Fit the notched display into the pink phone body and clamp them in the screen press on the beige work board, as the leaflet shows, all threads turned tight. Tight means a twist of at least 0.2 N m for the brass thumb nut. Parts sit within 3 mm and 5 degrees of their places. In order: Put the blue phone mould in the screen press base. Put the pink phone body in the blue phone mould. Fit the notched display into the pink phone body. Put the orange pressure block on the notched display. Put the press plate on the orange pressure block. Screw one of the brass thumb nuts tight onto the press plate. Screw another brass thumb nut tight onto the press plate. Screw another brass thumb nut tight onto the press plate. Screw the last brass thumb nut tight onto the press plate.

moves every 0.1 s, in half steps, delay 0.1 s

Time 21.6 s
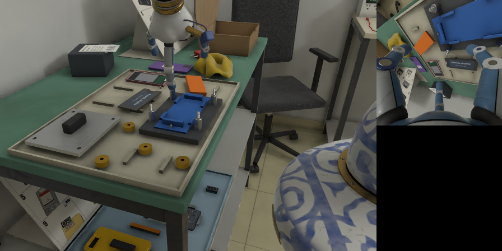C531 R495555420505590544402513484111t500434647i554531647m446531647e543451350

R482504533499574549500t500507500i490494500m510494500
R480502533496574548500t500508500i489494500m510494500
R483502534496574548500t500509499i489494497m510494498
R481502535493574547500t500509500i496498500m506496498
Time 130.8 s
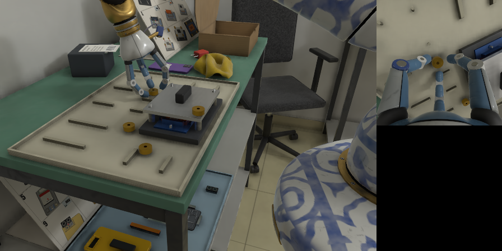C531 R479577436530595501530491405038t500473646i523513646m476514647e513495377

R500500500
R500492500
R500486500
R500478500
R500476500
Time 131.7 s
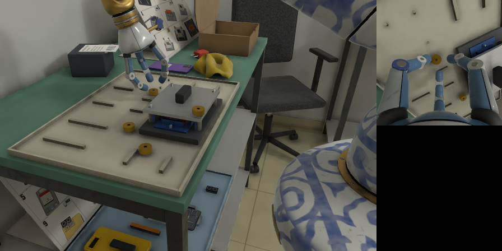C531 R479573435530595501530491405038t500473646i523513646m477514647e514493377

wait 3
R504496500502508519500
R507492501502518537500e538424487
R511494499502520541500
R507502501502516537500
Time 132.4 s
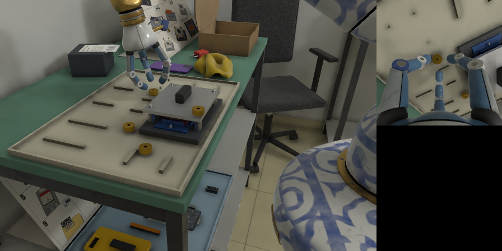C531 R479572436514599500523497403038t500473646i523513646m476514647e520482375

R503502501500510524500
hold
R500500500
hold
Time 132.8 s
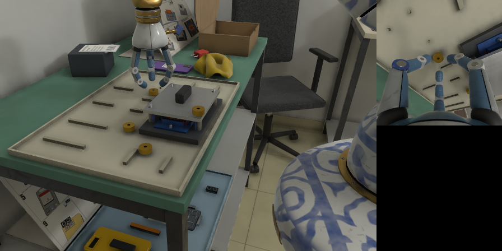C531 R479573436500600500517500401038t500473646i523513646m476514647e524477375

hold
hold
hold
R501514502
R499528503t500502500i498499500m502499500
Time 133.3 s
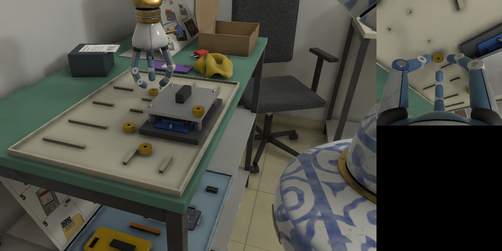C531 R479573436500600500517500401038t500473646i523513646m476514647e523478376

R499532503t500505500i496498500m504497500
R500528500
R502516499t500503499i496498499m504497499
Rt500501500i499499500m502499500
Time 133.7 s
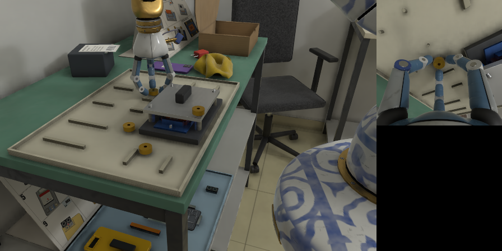C531 R479579436500600500517500401030t500477646i520511646m480511647e522480377

Rt500504499i495497498m505497498
Rt500501501i499500501m501500501
Rt500504501i497499501m504498501
Rt500498501i498499501m499501501
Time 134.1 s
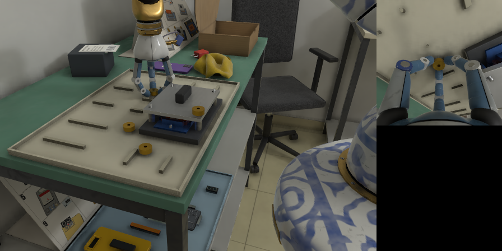C531 R479579436500600500517500401025t500479646i517510646m482510646e522480377

Ri496498500
Rt500502499i499499499m503499499
Rt500509497i493496496m509495496
Rt500511496i491494495m513493494
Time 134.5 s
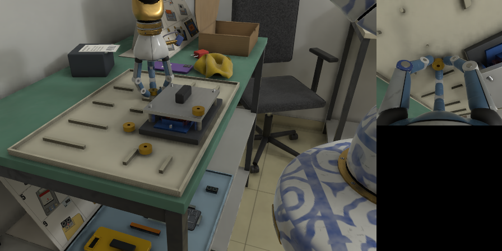C531 R479579436500600500517500401023t500479647i515509647m483510647e522480377

Rt500509497i491495496m510493495
Rt500509496i490494495m512492494
Rt500511496i488493494m513492494
Rt500511495m514492493
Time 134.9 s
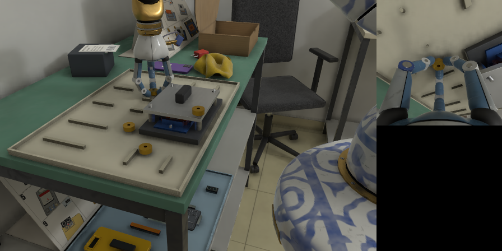C531 R479580436500600500517500401020t500481647i515509646m484510646e522480377

hold
Ri487492493m514491492
R500496500t500511495m515491492
R500478500
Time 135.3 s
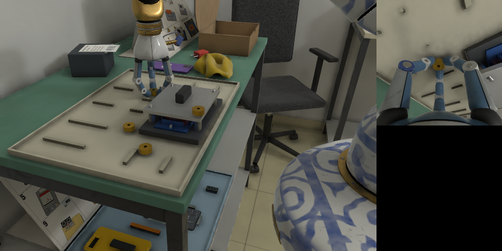C531 R479579436500600500517500401020t500481647i514509646m484510647e522480377

R503458496t500512495
R519440478500494500500i486492492m516490491
R537432461500490500500t500512494
R552434445500488500500t500513494i485491491m517490490
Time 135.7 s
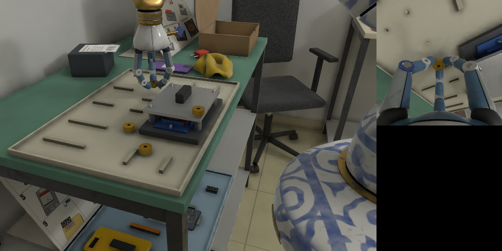C531 R482570433499600500520500402020t500481647i514509646m484510647e528470372

R558448440499486498500t500514493i484490490m518489489
R546476452499488498500i484490491
R528504469499492498500m518489490
R511510486
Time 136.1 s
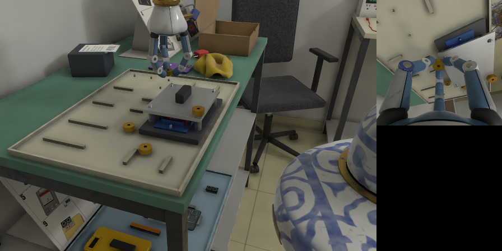C531 R492561423499600501528501404019t500482646i514509646m485510646e536460364

hold
R502500499
hold
hold
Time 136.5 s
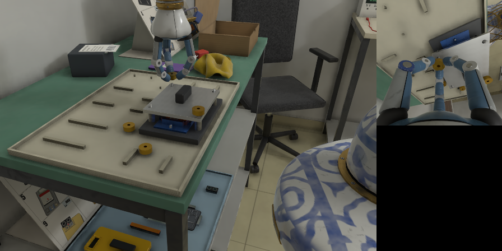C531 R493563421500600500529500404020t500482646i514509646m484510646e536460364

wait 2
R498506501
R499516503e487508501
R499518503
R500516500
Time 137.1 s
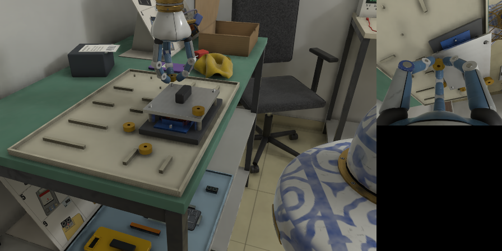C531 R493565422500600500529500404020t500482646i514509646m484510646e534461365

R500510500
hold
hold
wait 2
R502502499500544500500i483491491m519490490
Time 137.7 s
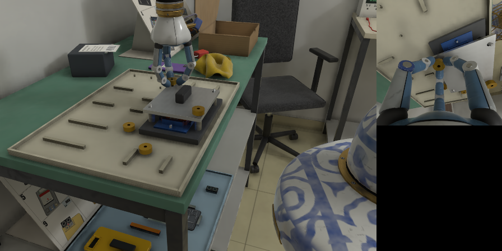C531 R493566422500600500529500404019t500482646i514509646m485510646e534461365

R502502499500588500500
R500502500500606500500
R502502499500608500500
R502502499500608500500e475510479
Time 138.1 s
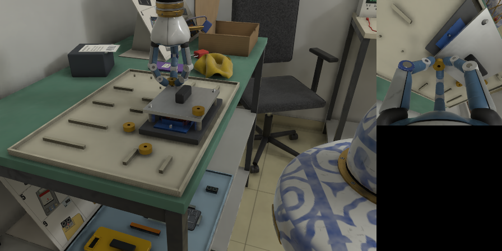C531 R493566422500600500468500405020t500482646i515509646m485511646e530462362

R502502499500608500500
R502502499500608500500
R503502501500608500500
R503502501500606500500t501513494i483492491m518488489
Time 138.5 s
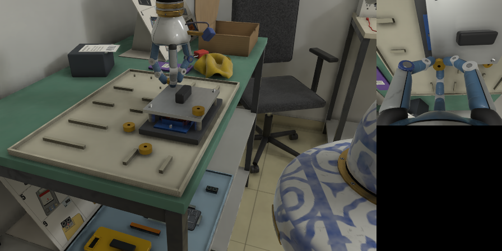C531 R493566422499600500410500457020t500482646i515509646m485511647e525464358

R503502501500606500500e471518480
R503502501500608500500
R503502501499608498500
R503502501500608500500
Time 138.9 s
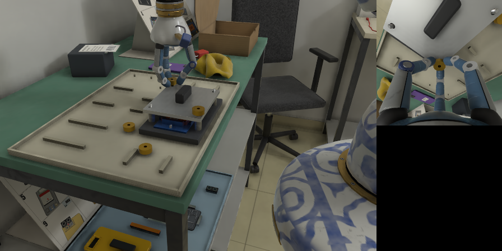C531 R492566422499600500406499534020t500483646i515510646m485511646e520468354

R503502501500608500500
R504502500500608500500e471522480
R504502500500606500500
R504500500502606499500t501512495m516487490
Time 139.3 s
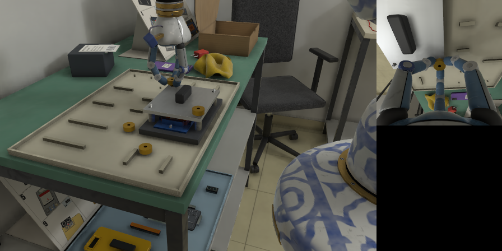C531 R492566422499600500459500591020t500483646i516510646m486511646e515472350

R505502502502608499500
R505502502500608500500e473530484
R504500500500608500500t501513494i481493490
R504500500500608500500t501514494i480493490
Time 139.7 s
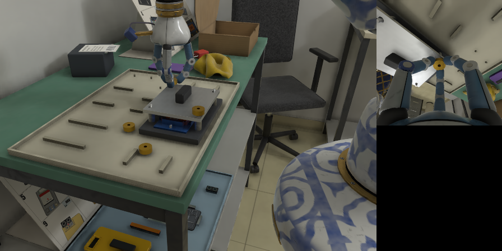C531 R492566422499600500537500593020t500482647i516509646m486510646e509477346

R504500500500608500500t501514493i479493489
R504500500500606500500t501514493e479530488
R504500500500606500500t501514493i480493489
R504500500502608499500t501515493i481493490
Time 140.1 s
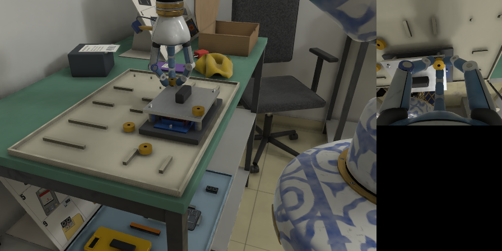C531 R492566422499600500592501539019t500481647i515509646m485509646e505483344

R504500500502608499500t501514493m517490490
R504500500500608500500t501515493e481532491
R504500500500608500500t501511495i486494493m513493493
R503500501500608500500t500504499i495498498m505497498
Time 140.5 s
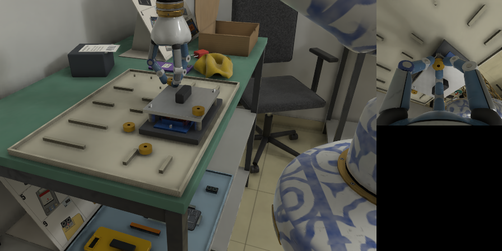C531 R492567422500600500592501461020t500481647i513509646m484509646e501489342

R503500501500600500500t500499500i501500500m501500500e487528495
R503500501500562500500t500498500i502501500m500500499
R503500501500522500500t500498500i502501500m500500499
Rt500498500i502501500m499500500
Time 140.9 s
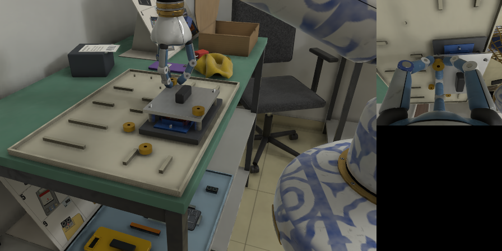C531 R493566422500600500556500417024t500479647i515510646m482511647e500493341

Rt500496500i505503500m497501500
Rm496502500
Ri504502500
R500500500500484500500i503501501m498501500
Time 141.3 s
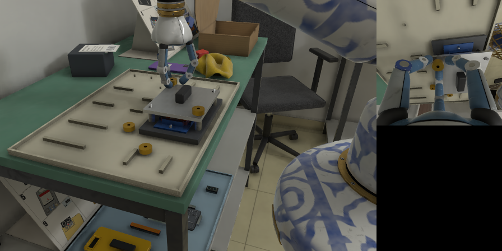C531 R493567422500600500556500417032t500475647i519512646m479512647e500493341

R499498498499442498500
R499498498499408498500e511478504
R500498500500396500500
R500500500500392500500e514474507
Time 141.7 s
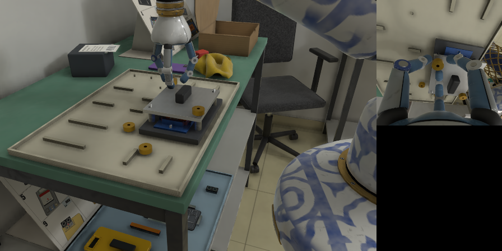C531 R493566422500600500588500453034t500475647i521513647m478513647e502488342

R500498500500392500500
R500498500500392500500
R500500500500392500500e518474509
R500500500499394498500
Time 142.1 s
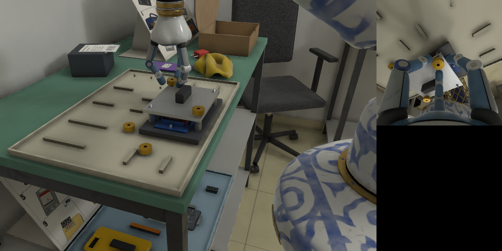C531 R493566422500600500595500531034t500475647i522513647m478513647e506482344

R500500500499394498500
R500498500498392501500e519474513
R500498500498392501500
R500500500499394498500
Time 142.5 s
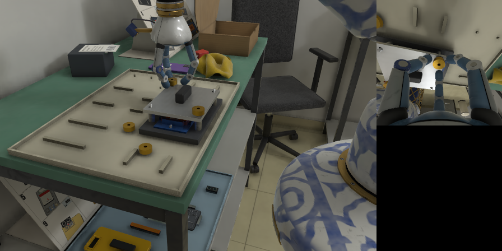C531 R493566422500600500543500590034t500475647i522513647m478513647e510476347

R499500498499394498500
R499498498500392500500e523476516
R500498500498392501500
R500500500498392501500
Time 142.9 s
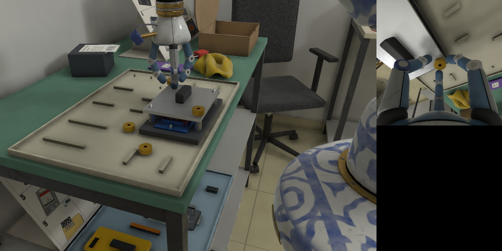C531 R493566422500600500464500593034t500475647i522513647m478513647e515471350

R500500500500394500500
R500498500500394500500e520486515
R497498499499392498500
R498500501499392498500
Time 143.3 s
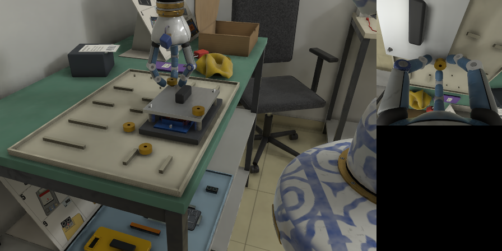C531 R493566422500600500408500539034t500475647i522513647m478513647e521467354

R500500500500394500500
R500500500500394500500
R500498500500392500500e521490517
R500498500499392498500
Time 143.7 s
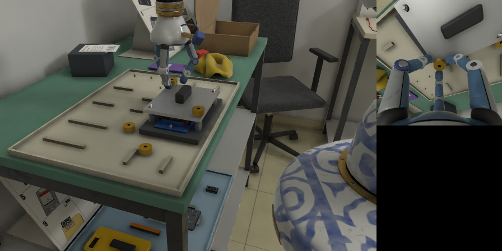C531 R493566422500600500408500460034t500475647i522513647m478513647e526464358

R499500498499394498500
R499500498500394500500t500505500i496497500m504498500
R500498500498392501500t500511500i491494500m509495500
R500498500500410500500t500512500i489494500m511494500
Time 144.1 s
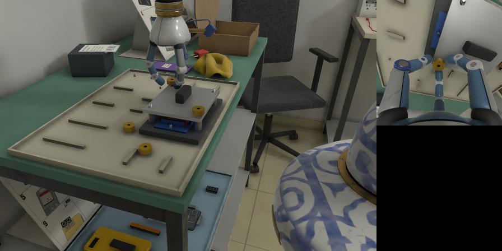C531 R493566422500600500465500406031t500477647i520512647m479512647e531462362

R500502500500452500500t500503498i496498498m504498498e504498505
R499502498500504500500t500506495i492496494m509495494
R499504498500560500500t500512492i486492490m515491490
R500502500500596500500
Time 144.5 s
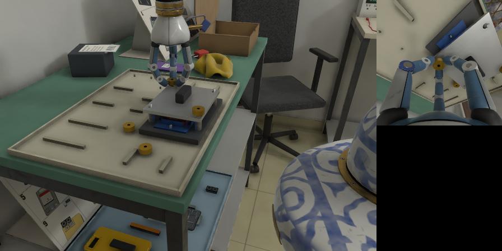C531 R493566422500600500485500401021t500481646i516508646m484510646e531462362

R500500500500610500500t500513494i485493492m514490492
R500498500500612500500e474510477
R500498500501612502500
R500500500500612500500i485493492
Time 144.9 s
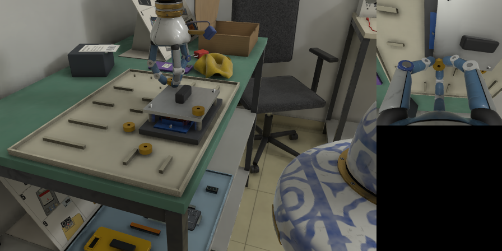C531 R492567422500600500418500443020t500482646i515508645m485510646e526464358

R502500499500612500500
R502500499502612499500
R502498499502612499500m514489492e471518476
R500500500500612500500
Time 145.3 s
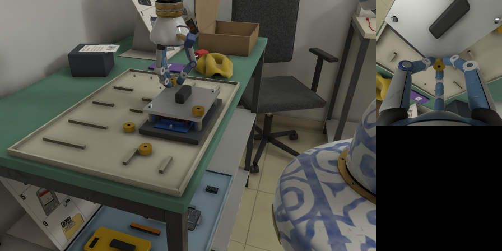C531 R492567422500600500403500523020t500483646i515508645m484510646e520467354

R500500500501612502500
R502500499501612502500
R502500499500610500500e471524480
R502500499500610500500t500511495i484493492m514488491
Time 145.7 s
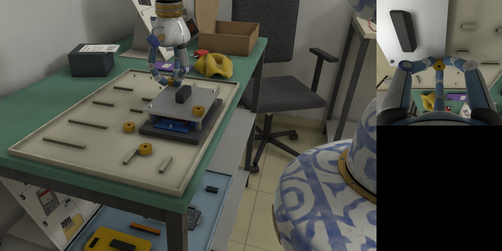C531 R492567422500600500453500588020t500483645i515508646m484510646e515472350

R502500499500612500500
R502500499500612500500
R502500499502612499500e474530481
R502498499502612499500
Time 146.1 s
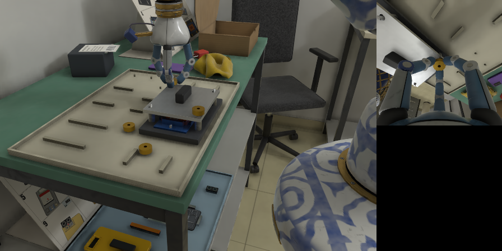C531 R492567422500600500533500594020t500482646i516509646m485510646e509477346

R502498499500612500500
R502500499501612502500e478530486
R502500499500612500500
R501498497500612500500
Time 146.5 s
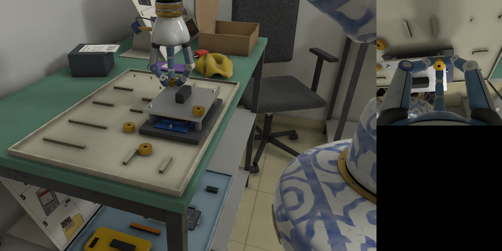C531 R492567422500600500593500538020t500482646i515508646m484509646e505484344

R501498497500612500500
R501500497502610499500e482532489
R499500498500610500500
R499498498500612500500t500507497i490496495m508493495
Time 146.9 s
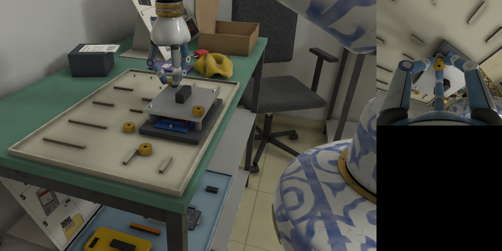C531 R492567422500600500590500457020t500482646i516508646m485509646e501490342

R500498500500612500500t500501499i498499499m501499499e486530493
R499498498500594500500t500499500i501500500m499500500
R499500498500552500500t500499500i501501500m499501500
R500500500t500498500i501502500m498501500
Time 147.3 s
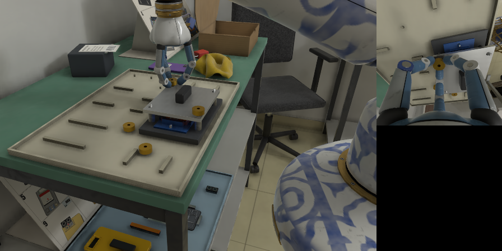C531 R492567421500600500538500408023t500480646i518508646m484510646e499494341

Rt500498500i501502500m497501500
Rt500497500i502502500m497501500
hold
R500498500500476500500t500498500i502502500m498501500
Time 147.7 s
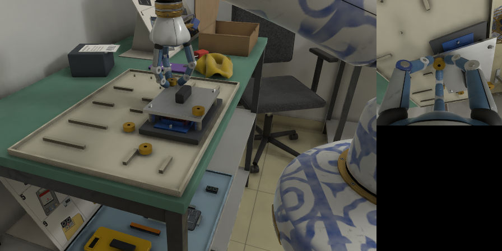C531 R492567421500600500536500407028t500477646i519510646m481511646e499494341

R500498500500434500500e505486502
R503498501500404500500t500499500i502501500m498501501
R503500501500394500500t500499500i501501500
R500498500500394500500e513474505
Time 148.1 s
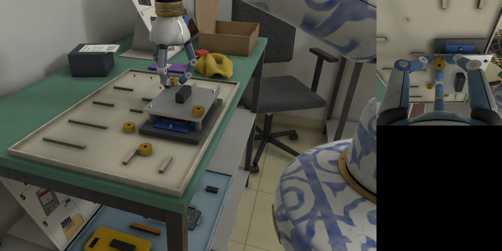C531 R492567422500600500578500437032t500476646i521512646m479512646e501489342

R500498500500394500500
R500500500499394498500
R502500499499394498500e515476508
R500498500500392500500
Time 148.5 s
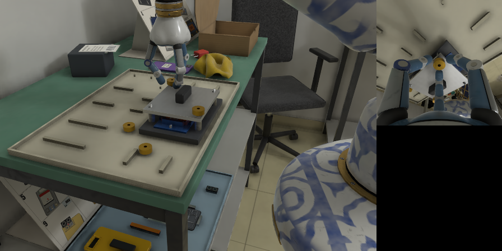C531 R492567422500600500599500512033t500475646i521512646m478512647e504484343

R500498500500392500500e518474509
R502500499498394501500
R500500500497394499500
R500500500500394500500e519476513
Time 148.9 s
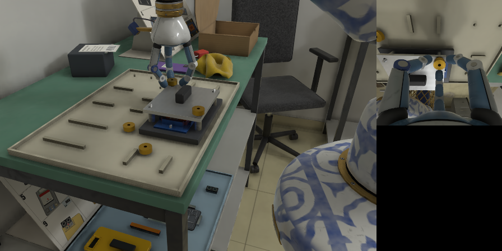C531 R492567421500600500560500580033t500475646i521512646m478512647e509478346

R500500500500394500500
R499500498499394498500
R500498500499394498500
R501498502500394500500e523478516
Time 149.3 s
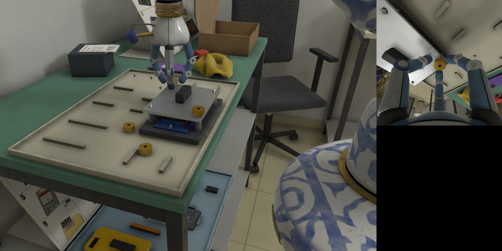C531 R492567422500600500485500599033t500475646i521512646m478512647e514473349

R500498500498394501500
R500500500497394499500
R500500500500394500500e523482516
R500498500500394500500
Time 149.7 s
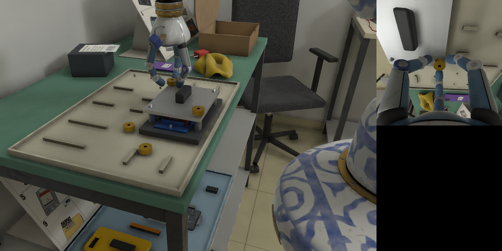C531 R492567422500600500418500558033t500475646i521512646m478512647e519468353

R499498498499394498500
R500500500499394498500
R500500500498394501500e521488517
R500498500498394501500
